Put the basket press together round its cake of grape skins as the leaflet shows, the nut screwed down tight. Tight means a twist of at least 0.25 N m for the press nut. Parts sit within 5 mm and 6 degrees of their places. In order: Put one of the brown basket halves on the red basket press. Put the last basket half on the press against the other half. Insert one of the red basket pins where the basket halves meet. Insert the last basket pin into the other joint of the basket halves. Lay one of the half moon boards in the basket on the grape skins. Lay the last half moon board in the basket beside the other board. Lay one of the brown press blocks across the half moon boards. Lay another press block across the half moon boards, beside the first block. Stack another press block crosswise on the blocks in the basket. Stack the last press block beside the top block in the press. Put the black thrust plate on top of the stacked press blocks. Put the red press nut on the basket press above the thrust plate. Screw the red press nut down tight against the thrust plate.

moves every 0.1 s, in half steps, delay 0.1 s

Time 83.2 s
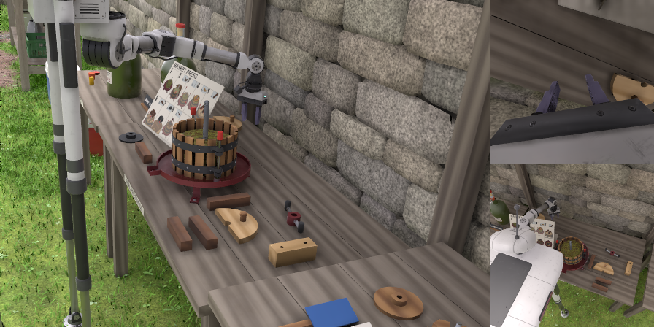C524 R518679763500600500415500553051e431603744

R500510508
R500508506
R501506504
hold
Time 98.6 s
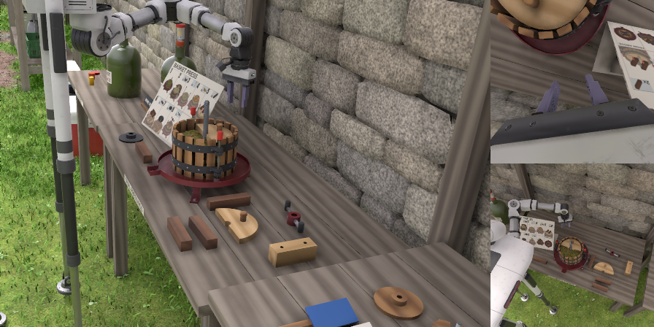C524 R503643702500600500419500559050e436573761

B488467501
B487465500
B486463500
B486460500
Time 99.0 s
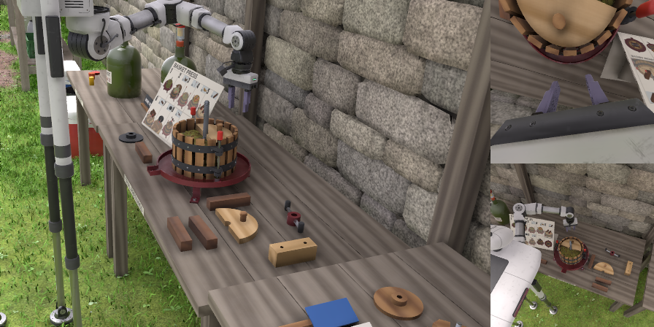C524 R504643687500600500419500558050e437573745

B485458501
B485457501
B484456500
B484455500
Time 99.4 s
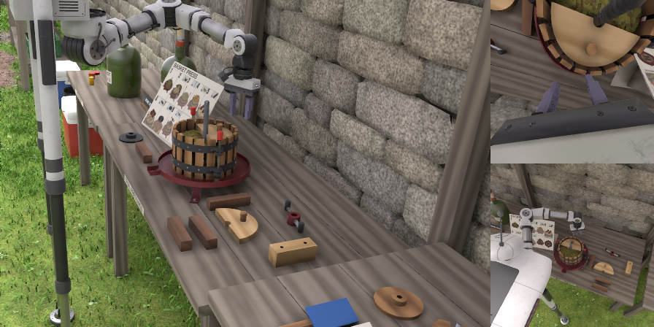C524 R506643668500600500419500558050e439573726

B484454501
B484454501
B484455500
B484455500
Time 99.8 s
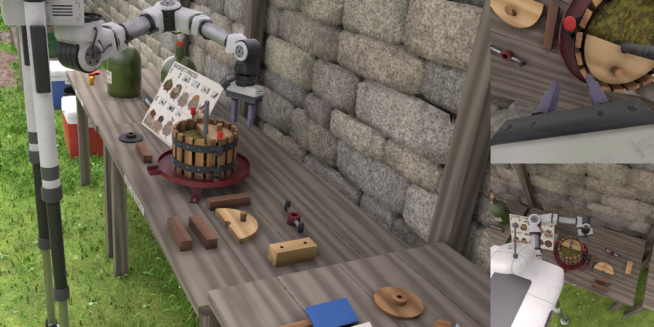C524 R507643648500600500419500558050e440573706

B484455501
B484456501
B485458500
B485460500
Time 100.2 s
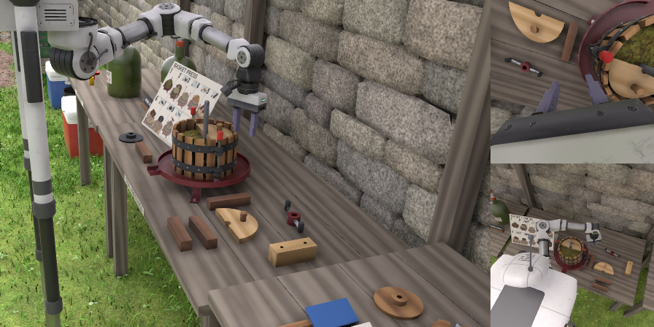C524 R509643628500600500419500558050e442573686

B486462501
B487464501
B488466500
B489469500
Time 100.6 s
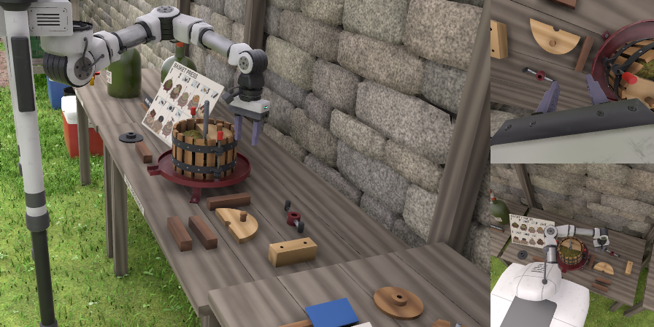C524 R510643612500600500418500558050e443573670

B490472500
B491476501
B493479501
B494482500
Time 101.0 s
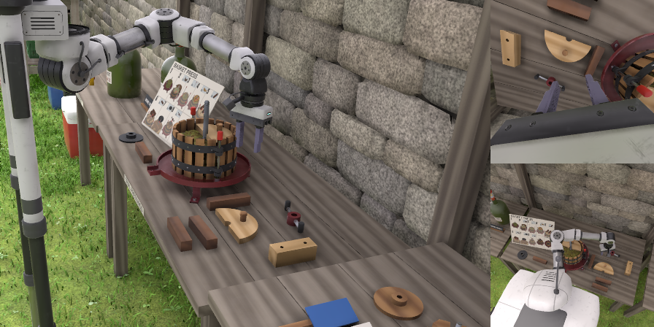C524 R511643600500600500418500558050e444573659

B495486500
B496490500
B498493500
hold
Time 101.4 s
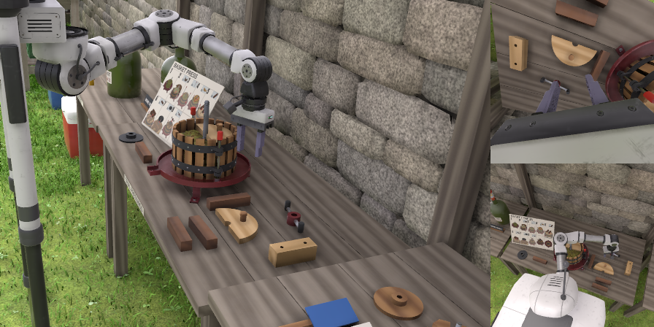C524 R512643594500600500418500558050e444573654

hold
hold
hold
hold
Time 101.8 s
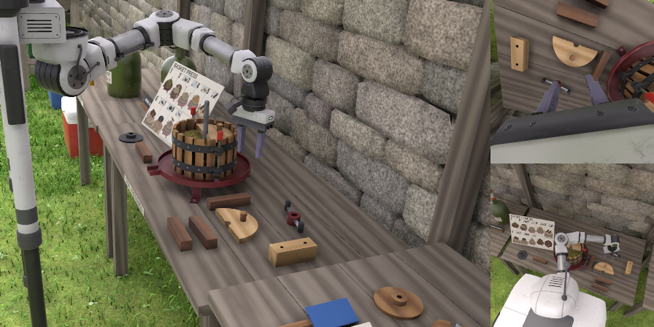C524 R512643594500600500418500558050e444573654

hold
R500518500
R500538500501500496500
R502560499500500487500
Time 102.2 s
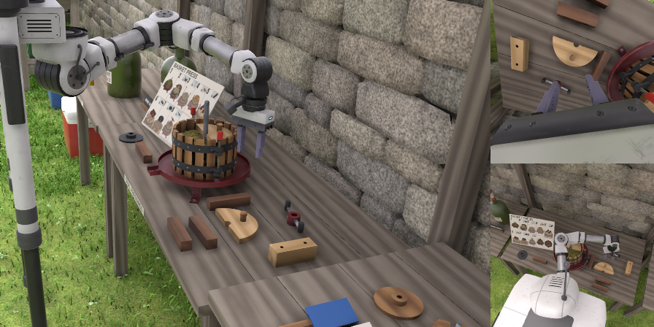C524 R512646594500600500418500558050e445574654

R506572498500500481500
R501584498502500485500
R499588496
R497586497499502509500
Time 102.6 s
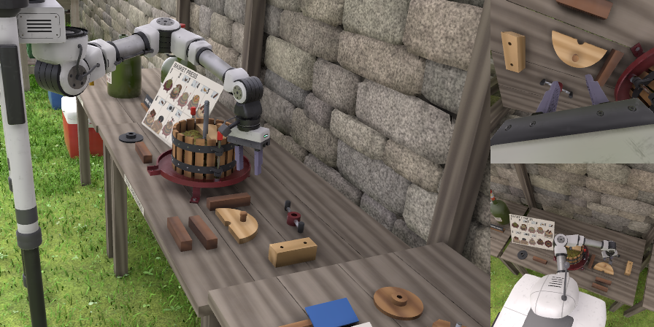C524 R512662593510599501419508558050e445582655

R493578498498502520500
R496564499499500517500
R498548499
R500532500501500502500
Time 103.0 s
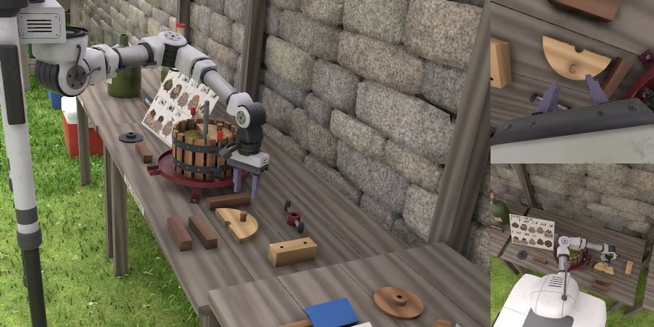C524 R511677593500600500419500558050e449590653

R500520500
hold
hold
hold
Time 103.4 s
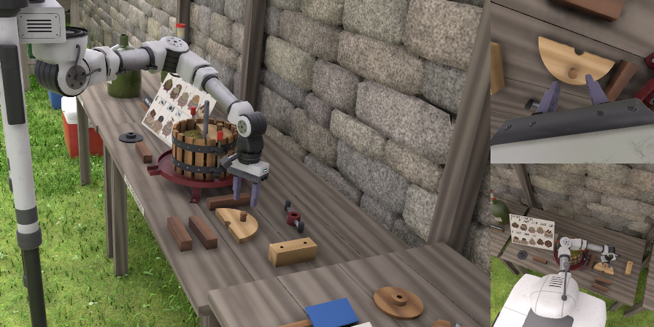C524 R511681593500600500419500558050e450592652

hold
R501522502500502500500
R501544504
R501556502500502500500
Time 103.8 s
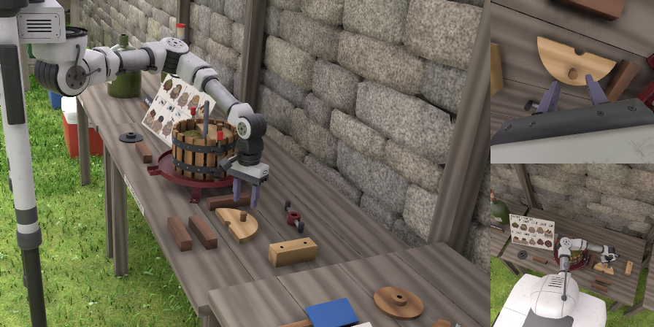C524 R511684593500600500419500559050e450592652

R500554500
R500540500
R500526500
hold
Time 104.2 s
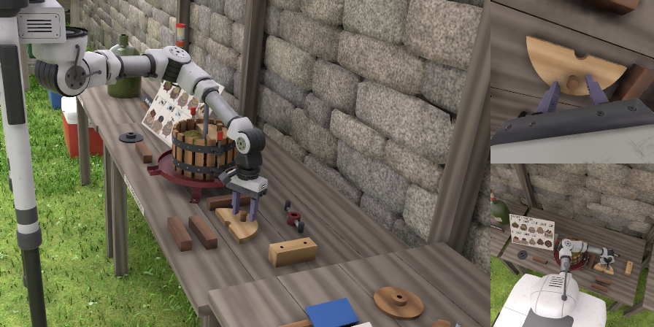C524 R511694594500600500420500559050e451599651

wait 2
R498500501500500500460
R500502500500500500460
R501502502500500500460
R500500500
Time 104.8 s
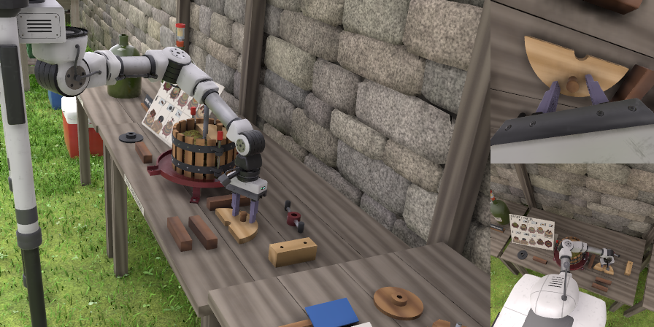C524 R511695594500600500420500559050e451599651

hold
R500500500500500500464
hold
hold
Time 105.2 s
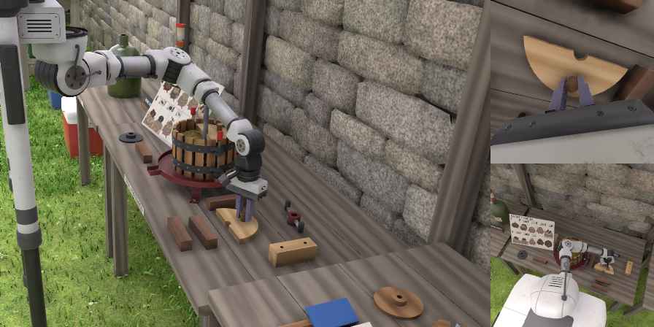C524 R511695594500600500420500559021e451599651

R500500500
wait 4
R500480500
R498460501500498500500
R494440502500490500500
R486426502500478500500
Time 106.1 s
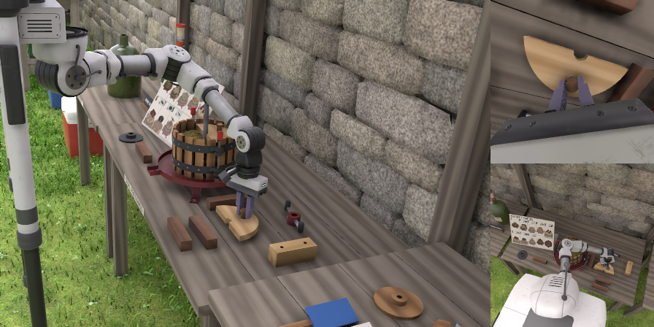C524 R511689594500600500419500558021e450595652

R470412505500458500500
R454406506500438500500
R442412509500428500500
R437422513501426502500
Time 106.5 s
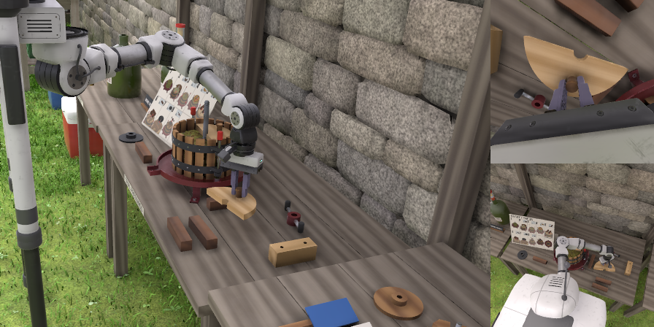C524 R504671595501600500404501527021e442583658

R436434517499426502500
R439444519498424501500
R439452521500424500500
R440454523501424502500e440466523
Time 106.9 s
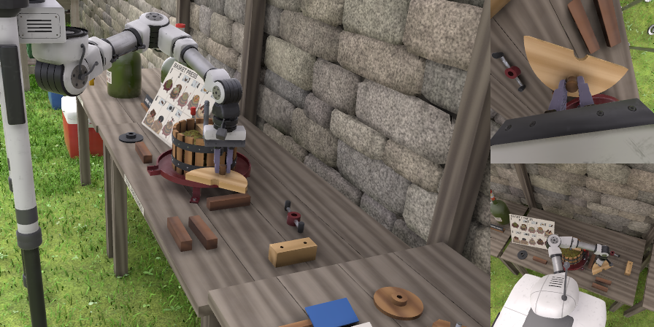C524 R491657598501600500404501472021e430573663

R442458528501424502500e434468522
R444464534500424500500e427464520
R444468536500424500500e426466517
R445470540500424500500e420498525
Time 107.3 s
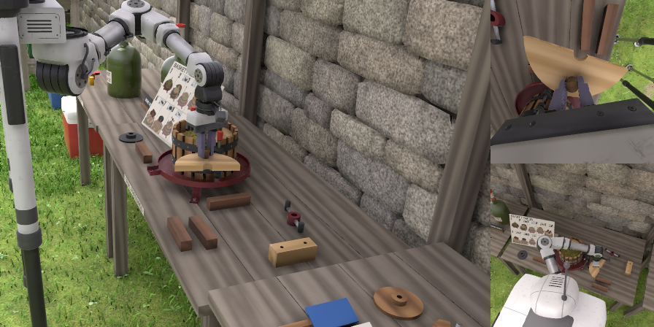C524 R478649604501600500433501426021e415566668

R450474547500424500500e417506523
R453476552500426500500
R456480560501426502500
R461484564500424500500e413512510
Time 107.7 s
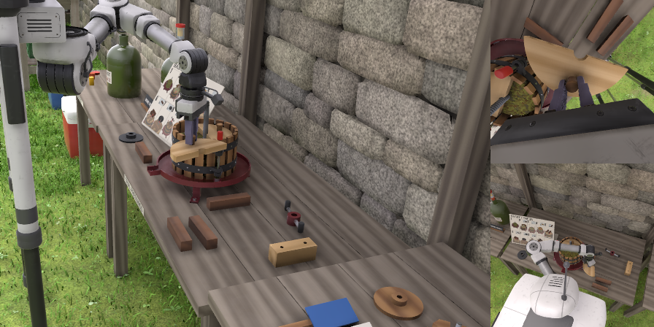C524 R468644615501600500482500402021e397564671

R468488573500424500500e415524509
R477492580500426500500e423512503
R485494588500426500500e435490493
R493498594500426500500e447488491
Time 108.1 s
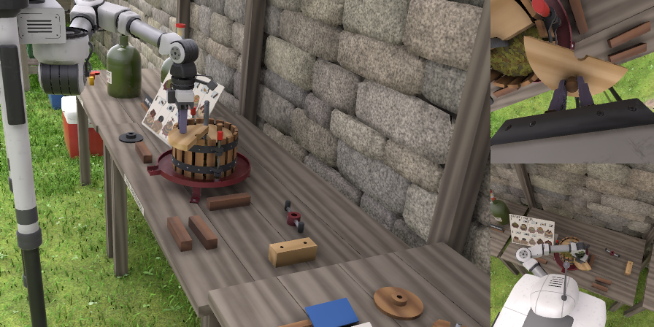C524 R461641631501600500537500407021e380566672

R504504601500430500500e465496494
R512508601500438500500e482500497
R515508581502456499500e496508501
R514508559502474499500e505510503
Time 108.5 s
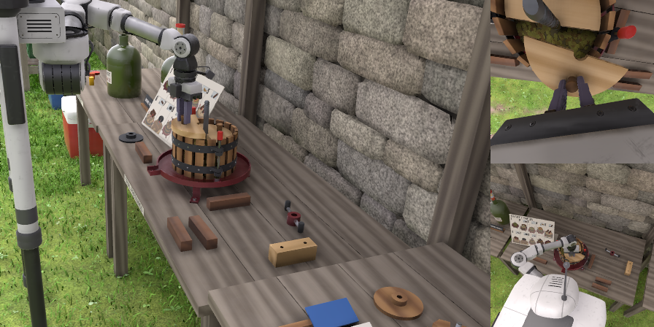C524 R462643652500600500576500436021e375567671

R511506534e505506503
R506504521500498500500
hold
hold
